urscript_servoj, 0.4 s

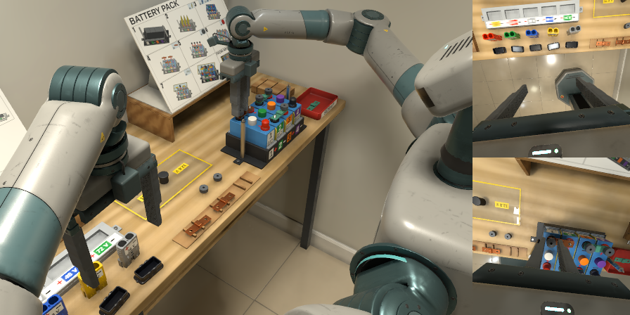R joints 100 51 -93 92 -83 95 -136, 638 -361 134, -1 0 -100, -6 -100 0, 31. L joints 124 56 -92 120 -60 103 -113, 451 287 292, 0 0 -100, 0 -100 0, 128. Torso joints 617. Base. Camera 81 565 803, 41 -67 -62, -85 -53 0
servoj([1.7470, 0.8987, -1.6197, 1.6006, -1.4542, 1.6549, -2.3787]) # right
rq_move(192) # right
servoj([2.1681, 0.9723, -1.6109, 2.0861, -1.0488, 1.7894, -1.9750]) # left
rq_move(0) # left
set_torso([0.617])
set_base([0.000, 0.000, 0.0000])

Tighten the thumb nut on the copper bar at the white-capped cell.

servoj([1.7506, 0.8967, -1.6248, 1.5977, -1.4514, 1.6539, -2.5705]) # right
rq_move(254) # right
